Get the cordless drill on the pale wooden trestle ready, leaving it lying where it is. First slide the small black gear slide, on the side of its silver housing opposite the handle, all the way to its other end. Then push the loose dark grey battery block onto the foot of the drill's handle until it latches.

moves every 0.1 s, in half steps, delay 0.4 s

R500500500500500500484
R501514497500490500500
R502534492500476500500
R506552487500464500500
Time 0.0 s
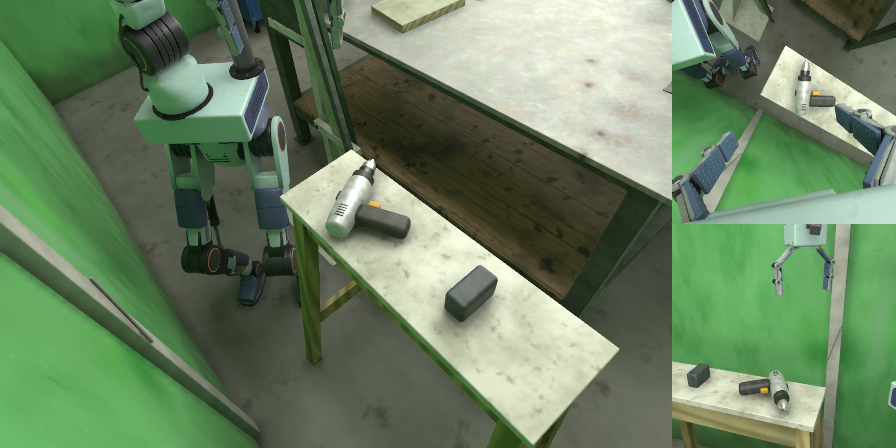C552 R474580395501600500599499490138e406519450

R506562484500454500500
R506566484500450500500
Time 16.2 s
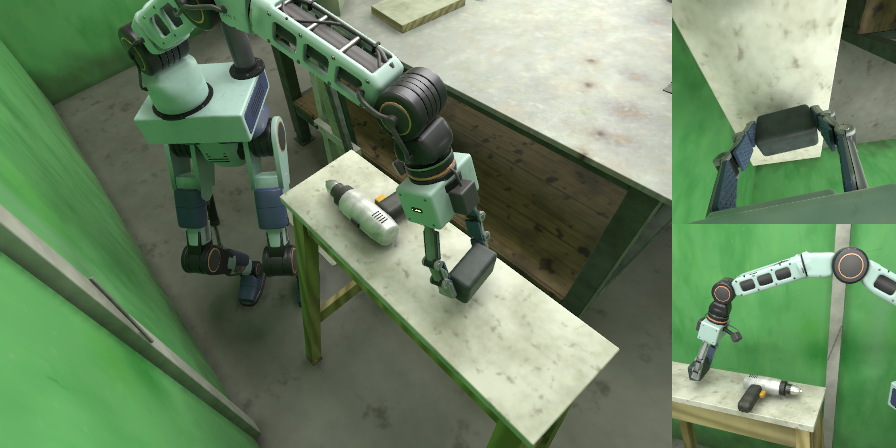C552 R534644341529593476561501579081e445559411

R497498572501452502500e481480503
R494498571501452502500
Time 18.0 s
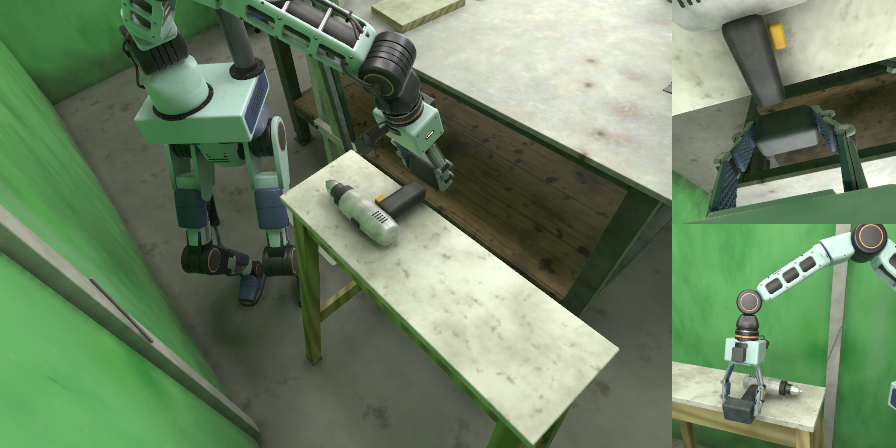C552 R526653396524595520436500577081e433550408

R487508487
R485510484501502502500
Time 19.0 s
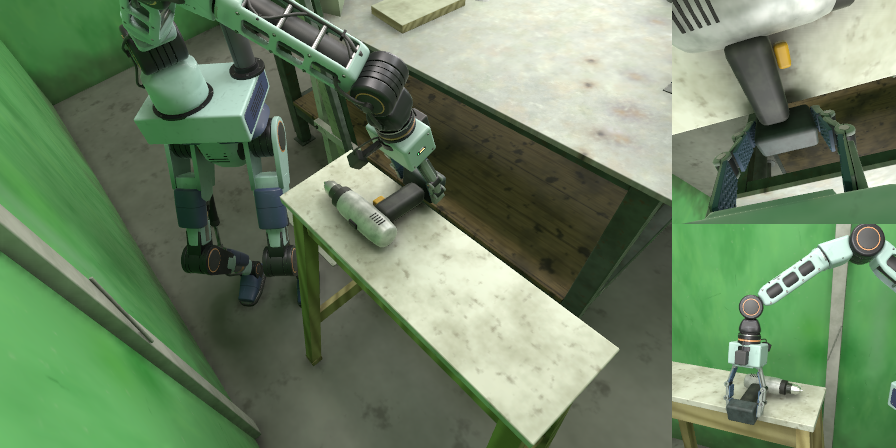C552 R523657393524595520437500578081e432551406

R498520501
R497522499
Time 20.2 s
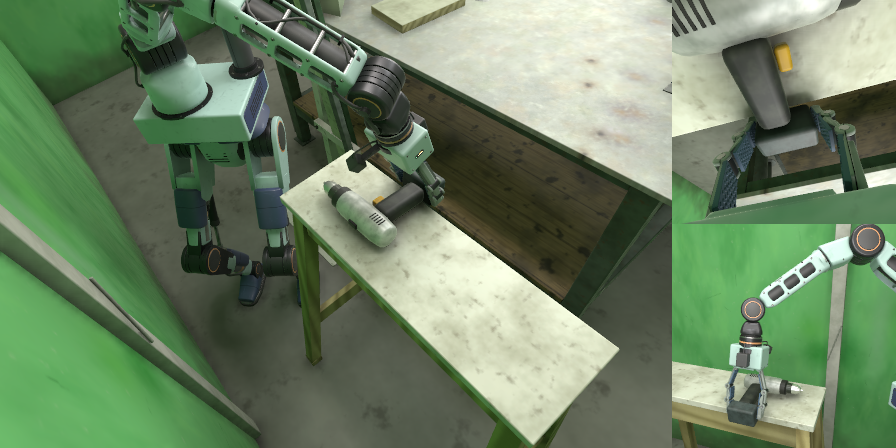C552 R522658392525595519437501578081e432552406

R497532502
R498520501
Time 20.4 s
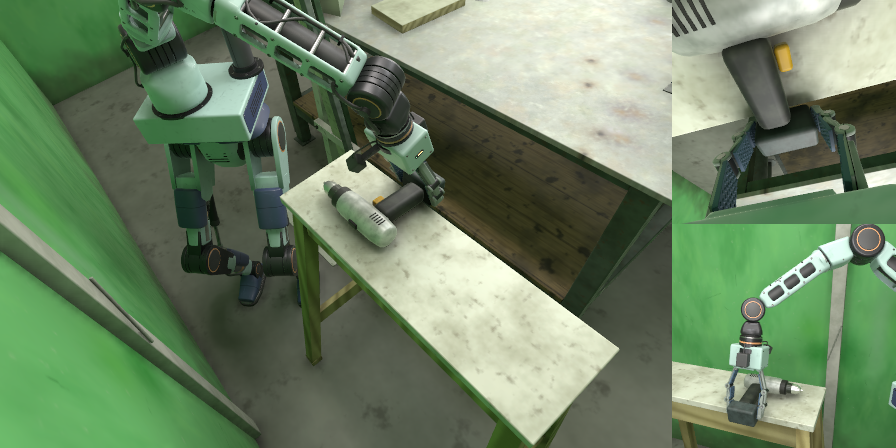C552 R522658392525595519437501578081e432552406

R498504501503500501500
R500490500505500497500
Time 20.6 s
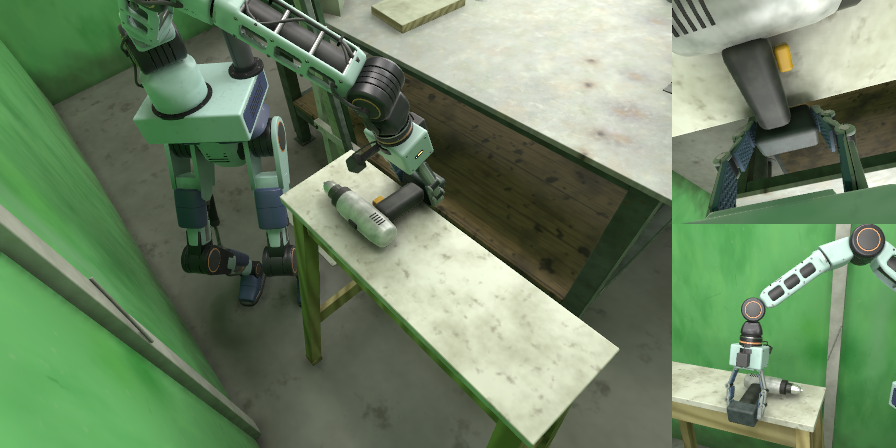C552 R522658392525595519437501578081e432552405

R500480500509500492500
R502474499513502487500
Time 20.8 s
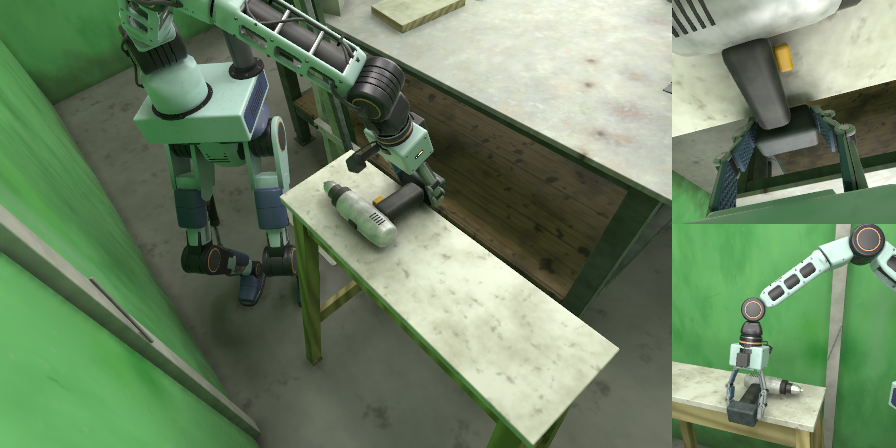C552 R522658392525595519437501578081e432552406

R504482492507510493500
R510492486503522501500
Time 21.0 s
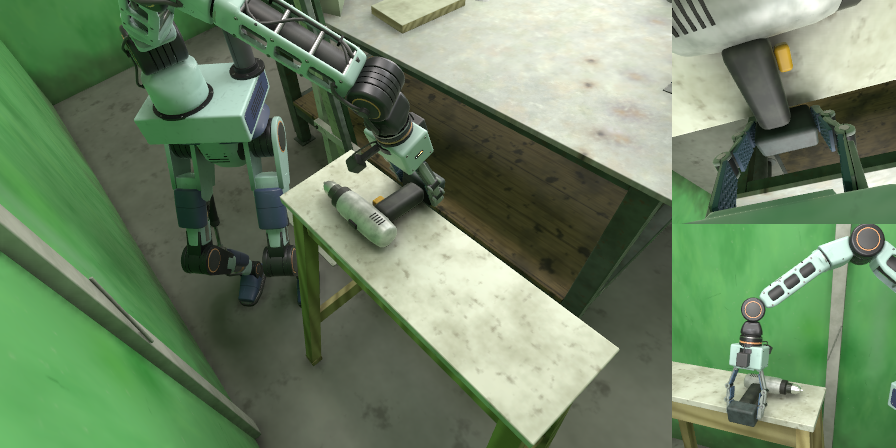C552 R522658392526595520437501578081e431551406

R512496475501536504500
R511496466499546503500
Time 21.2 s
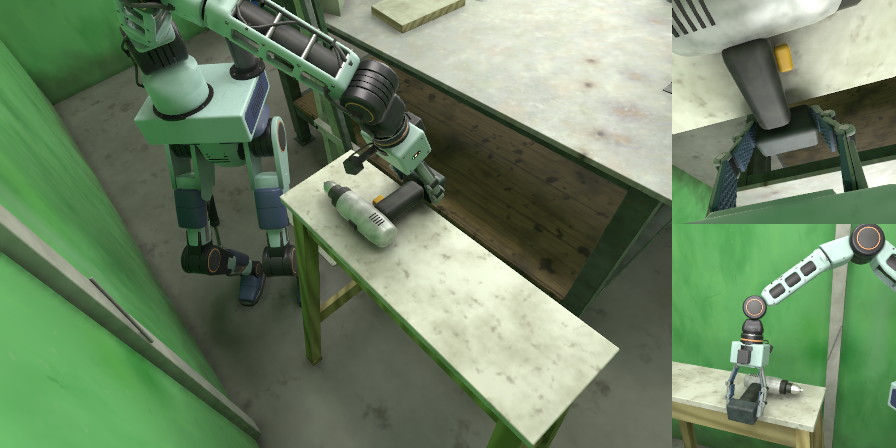C552 R522655392531592524438501578081e427551403

R505496461499550503500
R501498458501552504500
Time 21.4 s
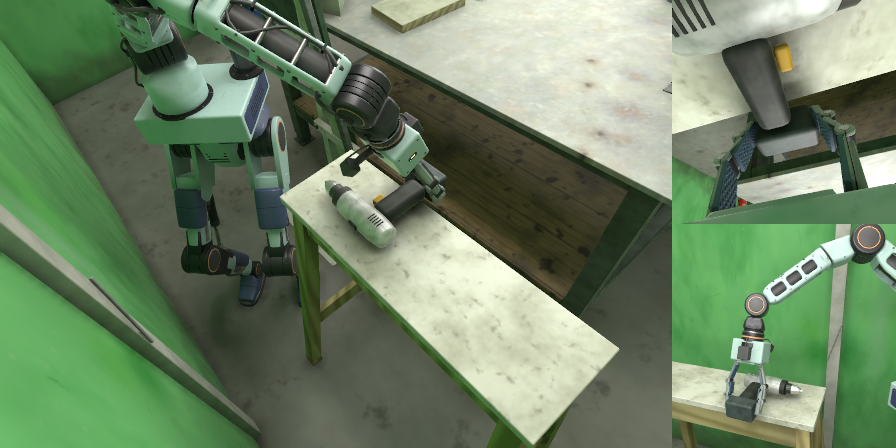C552 R524655391534591523444501583081e427551403

R496496457501550504500
R490496456501550504500
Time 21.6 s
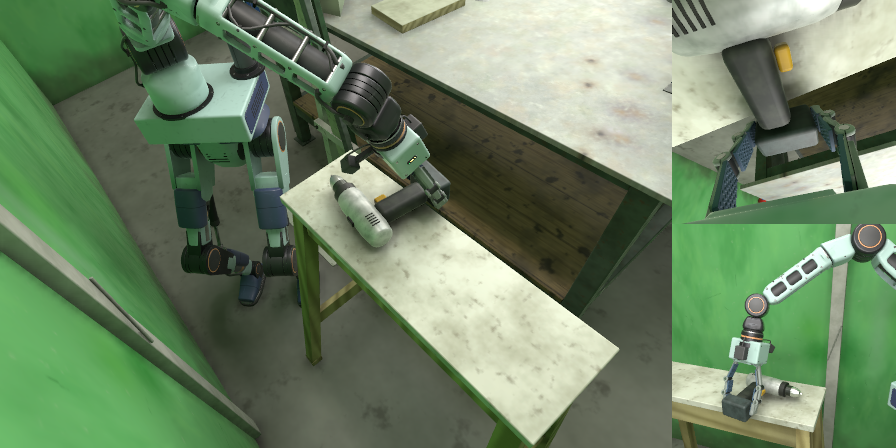C552 R525655387538591516459501591081e427549405

R483492456499550503500
R480492458499550503500
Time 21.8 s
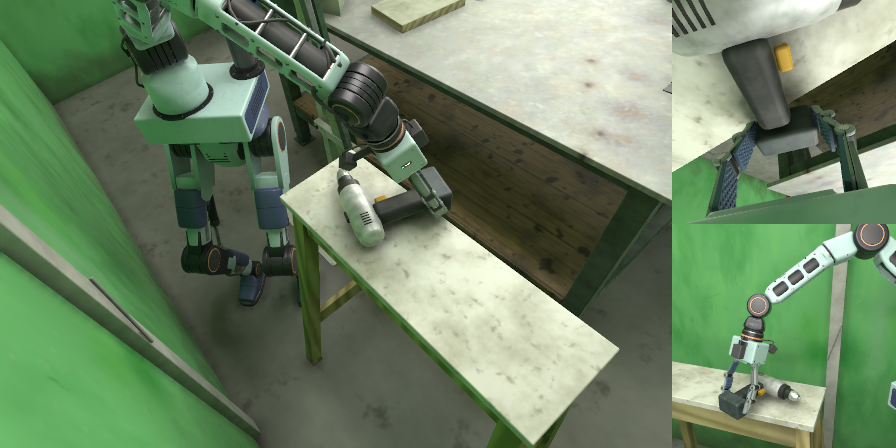C552 R526655382540591509477501597081e429547408

R478494462501546504500
R477496469502538506500
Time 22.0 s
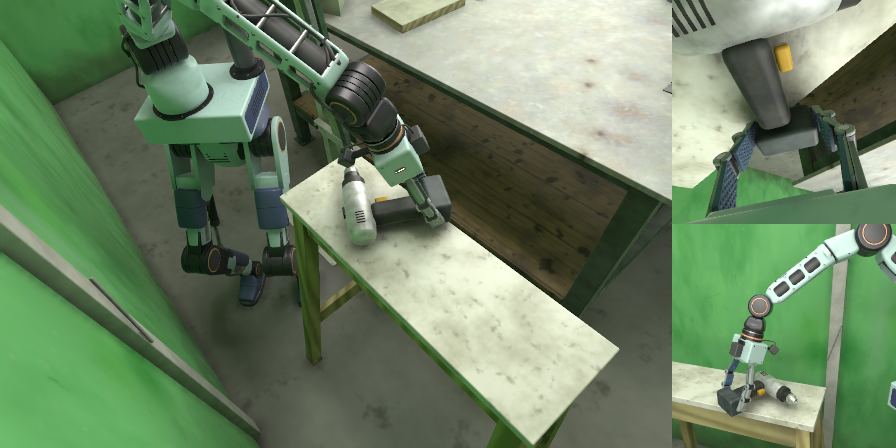C552 R525655377540592501496501600081e430545411

R480496477503528508500
R483496485503520508500
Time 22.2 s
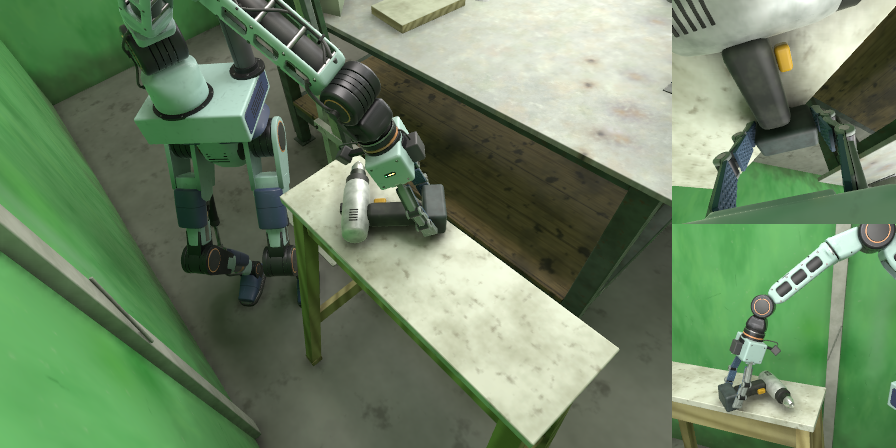C552 R523655373540591493516501599081e431543414

R490496492502512506500
hold
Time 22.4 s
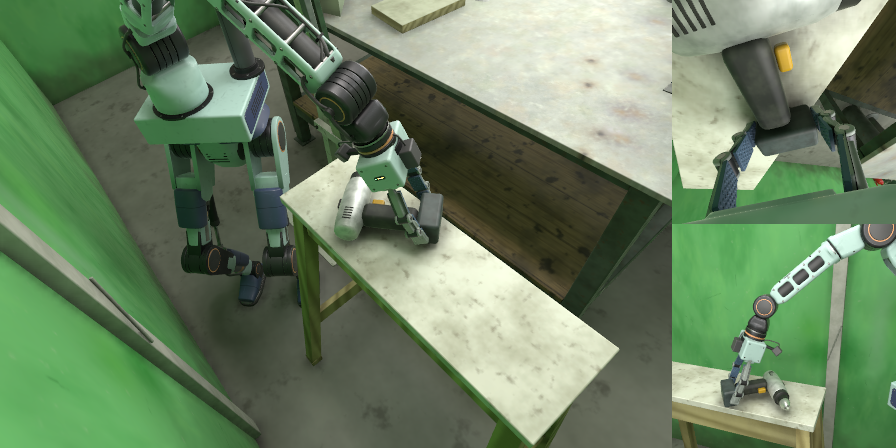C552 R521655369538592487531500595081e432542417

hold
hold
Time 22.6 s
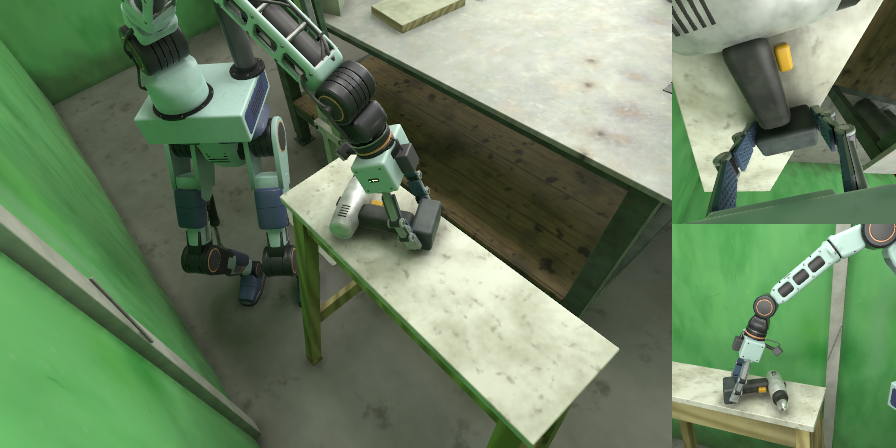C552 R519655367535592485538500592081e434542419

R498494501503500505500
R498500501502500503523
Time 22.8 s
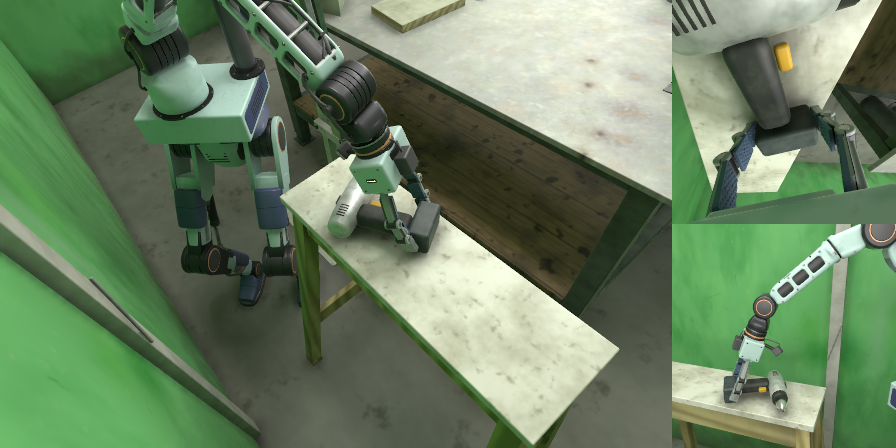C552 R519655367535592484540501592081e434542419

hold
hold
hold
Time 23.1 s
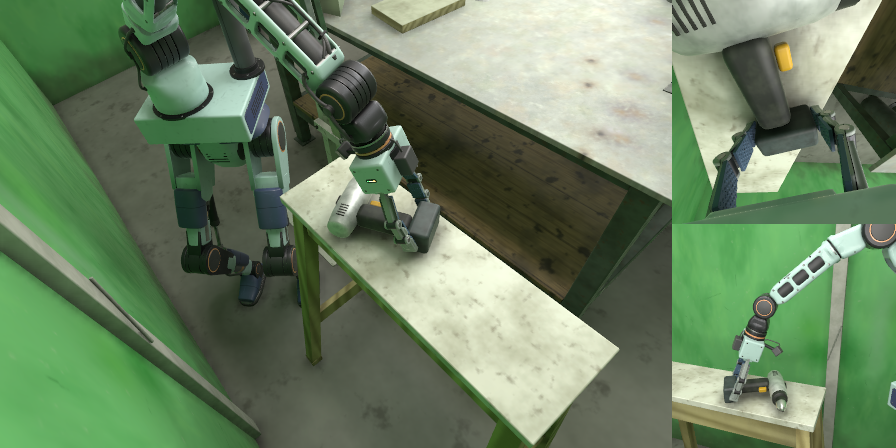C552 R519655367535592484540501592081e434542419

hold
hold
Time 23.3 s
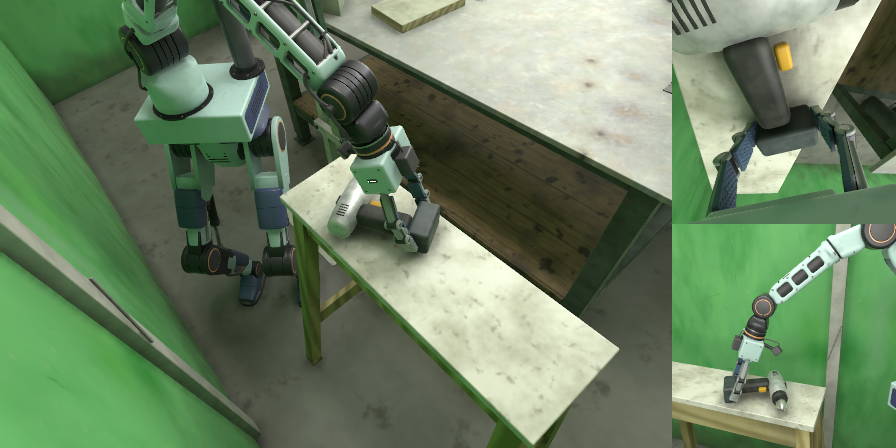C552 R519655367534593485540500592085e434542419

R498496501
R489472505
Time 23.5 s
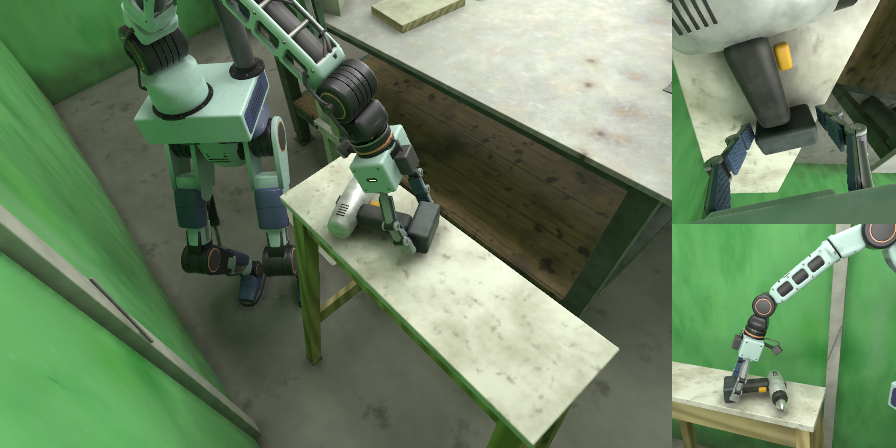C552 R519655367534593485540500592104e434542419

R481442510
R478416510
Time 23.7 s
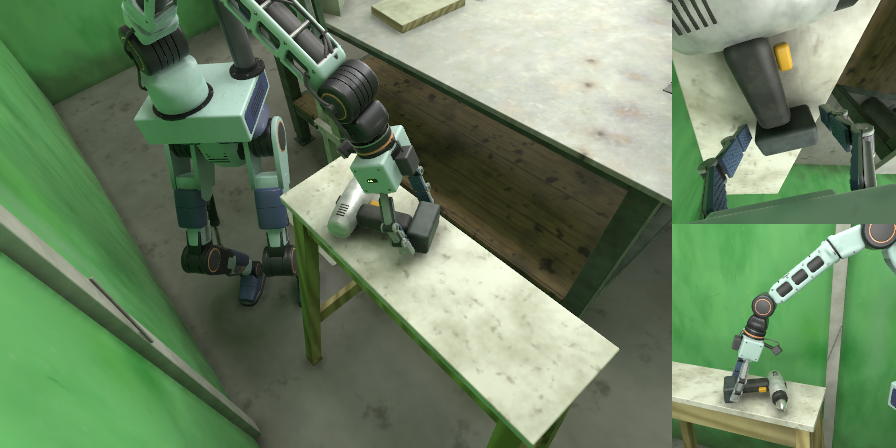C552 R519655367534593485540500592104e435542419

R481404508
R489400502
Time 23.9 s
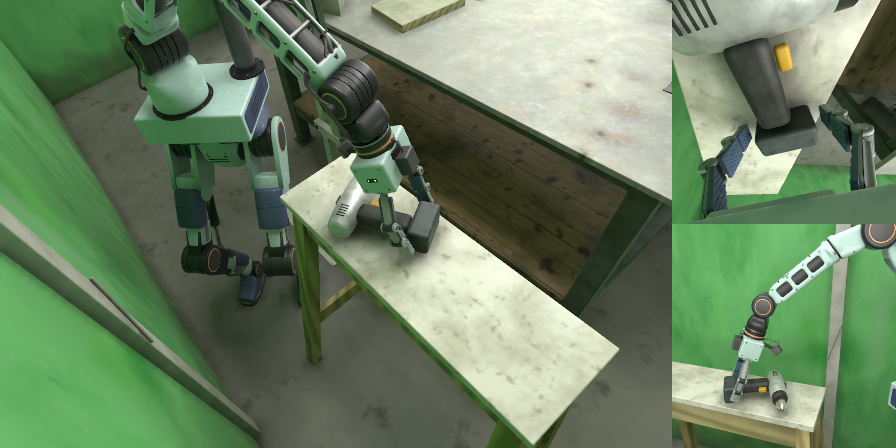C552 R518654367533593485540500592104e433541420

R497404502
R500418500
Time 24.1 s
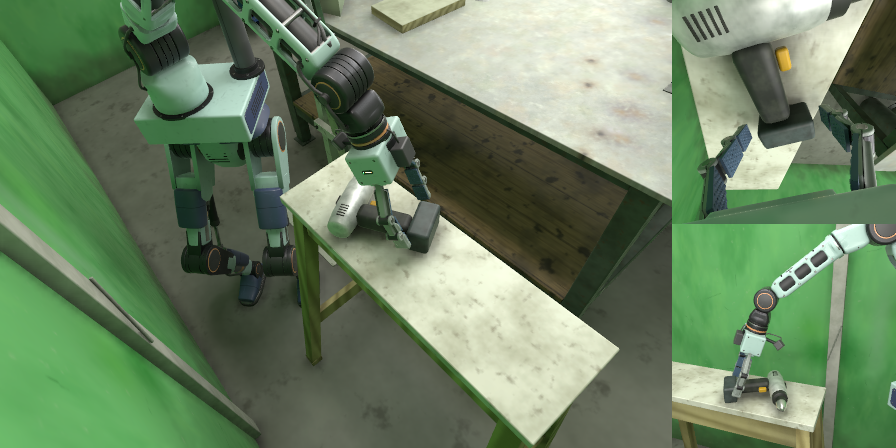C552 R516646368534593485540501592104e429536423

R502434499
R502464499
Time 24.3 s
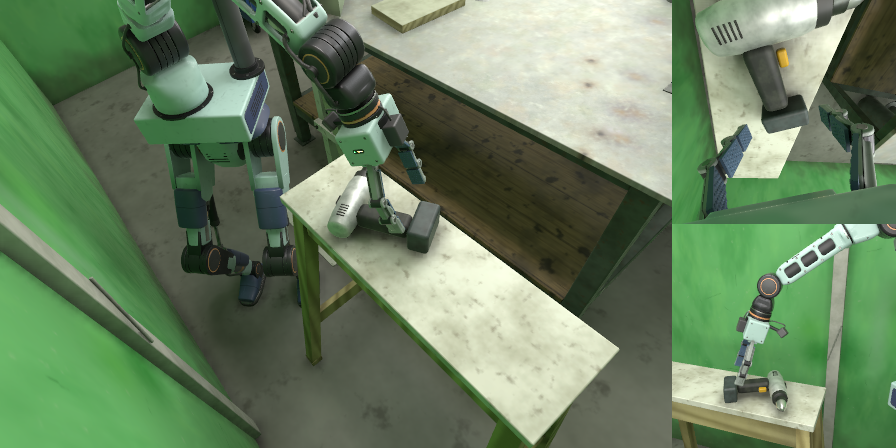C552 R514635369534593485540501592104e425533427

hold
hold
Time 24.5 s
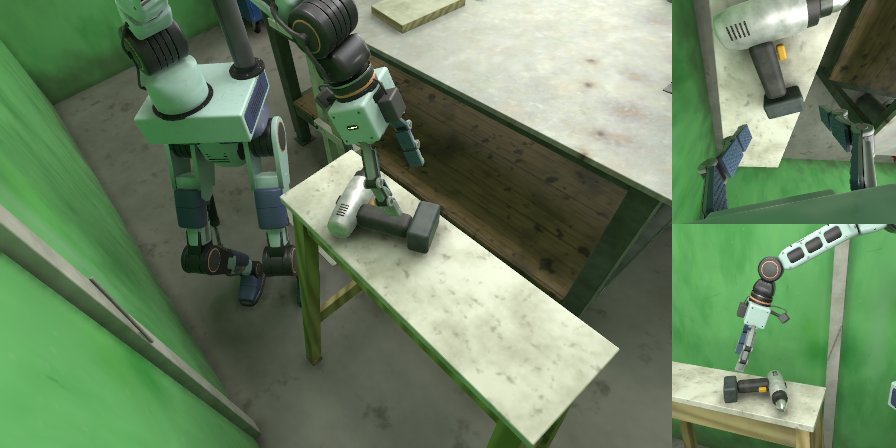C552 R514625369534593485540501592104e423531429

hold
hold
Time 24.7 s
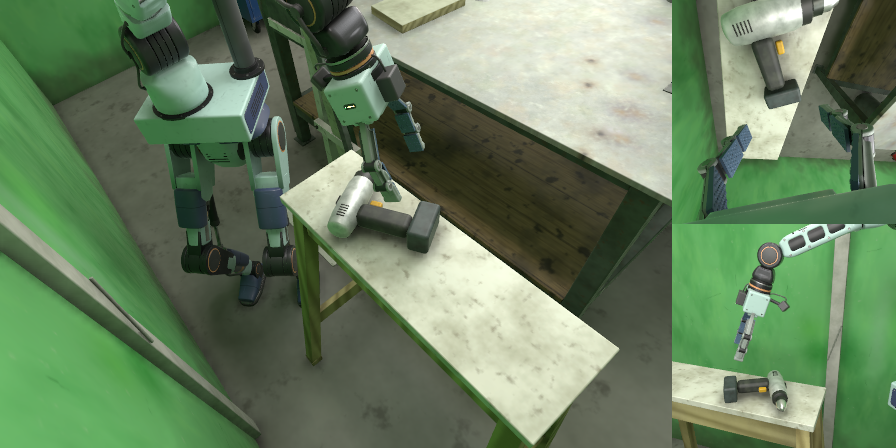C552 R514619369534593485540500592104e422530430

hold
hold
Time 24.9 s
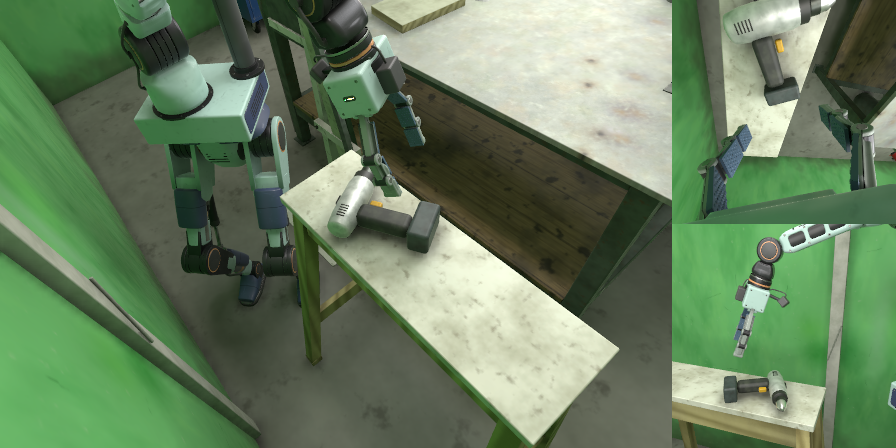C552 R514619369533593485540500592104e422530430

hold
hold
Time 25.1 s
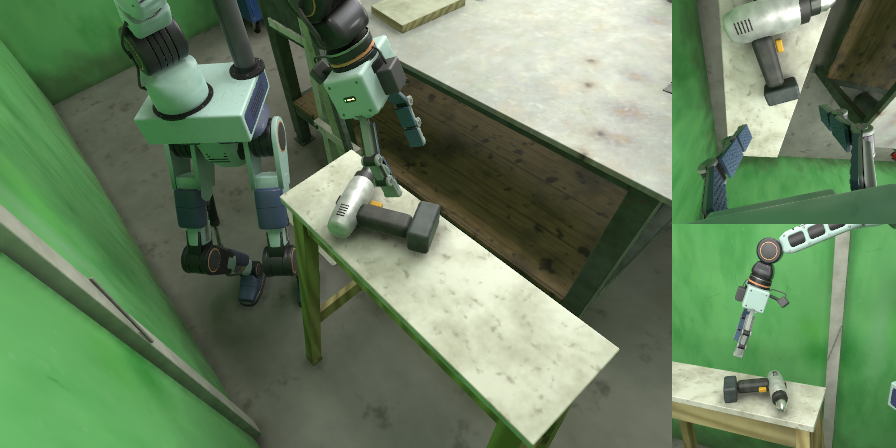C552 R514619369533593485540500592104e422530430

hold
hold
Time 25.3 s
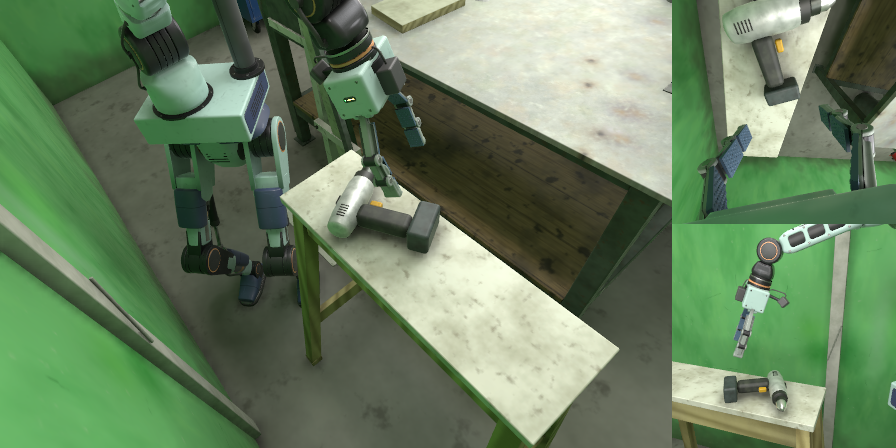C552 R514619369533593485540500592104e422530430

hold
hold
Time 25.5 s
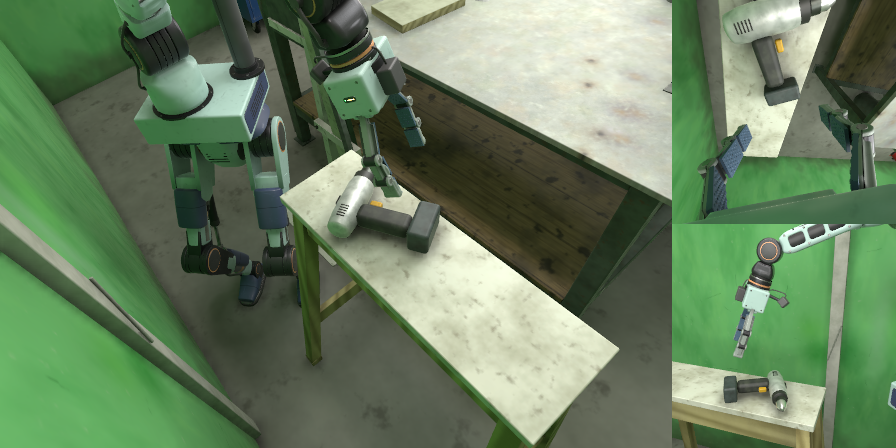C552 R514619369533593485540500592104e422530430

hold
hold
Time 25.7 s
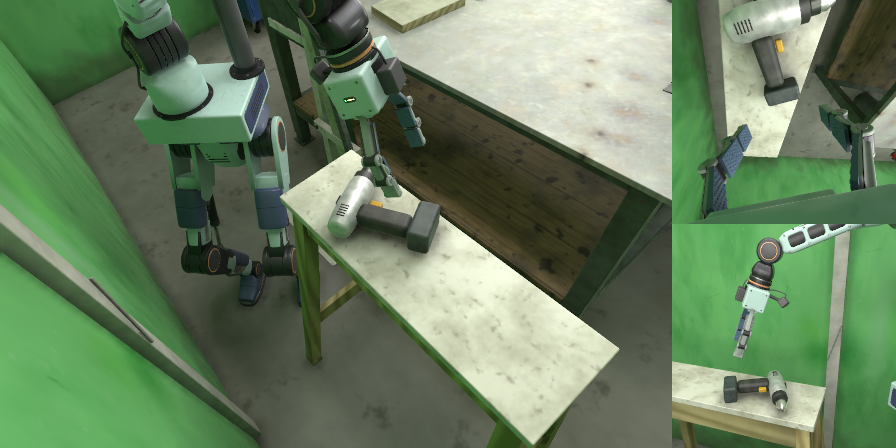C552 R514619369533593485540500592104e422530430

done
